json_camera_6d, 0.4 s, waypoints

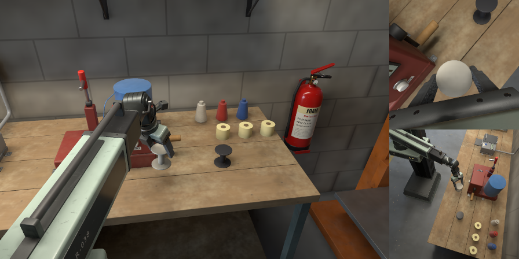R -118 74 1027, 18 57 80, 88 27 -40, 70. Camera 707, 1 -84 -55
{"arm": {"position": [-0.118, 0.074, 1.027], "rotation": [0.445, -0.773, 0.452, 0.876, 0.272, -0.398], "gripper": 0.070}}

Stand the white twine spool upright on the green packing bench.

{"arm": {"position": [0.028, 0.067, 1.037], "rotation": [0.450, -0.780, 0.435, 0.870, 0.273, -0.410], "gripper": 0.060}}
